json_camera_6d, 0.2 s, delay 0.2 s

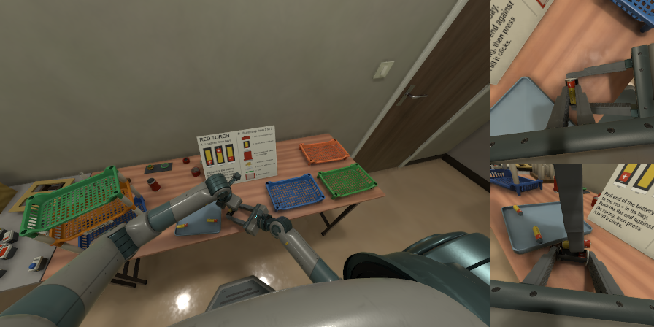R -59 235 802, -76 -5 64, 52 -64 57, 62. L -63 206 778, 12 50 86, 85 40 -34, 13. Base. Camera 776, 0 -66 -75
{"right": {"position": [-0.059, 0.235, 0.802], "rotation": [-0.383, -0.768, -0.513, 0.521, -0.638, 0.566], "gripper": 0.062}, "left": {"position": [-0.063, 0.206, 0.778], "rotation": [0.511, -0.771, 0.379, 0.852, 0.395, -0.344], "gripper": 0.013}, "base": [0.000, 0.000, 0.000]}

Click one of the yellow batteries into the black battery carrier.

{"right": {"position": [-0.059, 0.235, 0.802], "rotation": [-0.384, -0.768, -0.513, 0.521, -0.639, 0.566], "gripper": 0.052}, "left": {"position": [-0.063, 0.217, 0.784], "rotation": [0.511, -0.768, 0.387, 0.852, 0.391, -0.347], "gripper": 0.000}, "base": [0.000, 0.000, 0.000]}
